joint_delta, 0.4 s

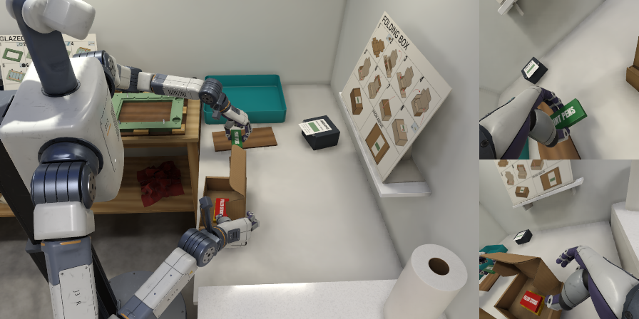R joints -3 47 -27 129 39 -38 71, 423 -92 977, 3 82 -57, 99 -8 -7, 67, tips 15 6 125, 24 88 125, 7 88 126, -10 40 66, -22 39 59. L joints 5 55 -18 110 40 -63 25, 491 350 901, -7 2 -100, -99 8 7, 35, tips 15 -21 124, 24 -71 125, 7 -72 126, -10 -42 56, -22 -42 51. Torso joints 795. Base. Camera 328 -779 1854, 11 72 -68, 99 -15 1

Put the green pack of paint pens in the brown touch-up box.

R500500500500499499500499t500500500i500501500m500500500r500500500l500500499 L402503482698421414606485t501489498i500506499m500505499r500500500l500500500 B500500500
